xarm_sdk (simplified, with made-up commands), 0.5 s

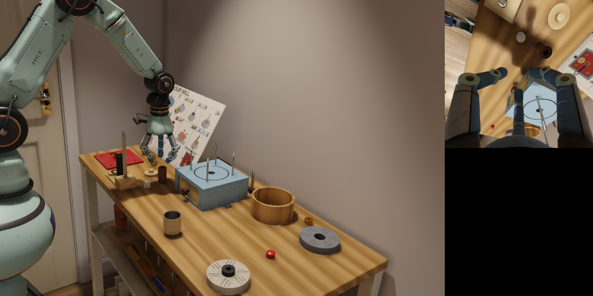R 430 16 127, 0 -1 -100, 100 1 0, 44, tips 0 -31 145, 26 15 145, -26 15 145. Base. Camera -110 -1091 641, 54 76 -36, 82 -56 5
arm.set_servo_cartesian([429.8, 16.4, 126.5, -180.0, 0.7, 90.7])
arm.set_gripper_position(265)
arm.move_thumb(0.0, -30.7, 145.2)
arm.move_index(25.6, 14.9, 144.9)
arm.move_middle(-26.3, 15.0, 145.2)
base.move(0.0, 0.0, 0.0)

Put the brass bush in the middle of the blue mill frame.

arm.set_servo_cartesian([468.1, 158.2, 125.7, -180.1, 0.0, 91.3])
arm.set_gripper_position(272)
arm.move_thumb(0.0, -31.0, 147.2)
arm.move_index(27.2, 15.2, 146.6)
arm.move_middle(-26.9, 15.4, 146.9)
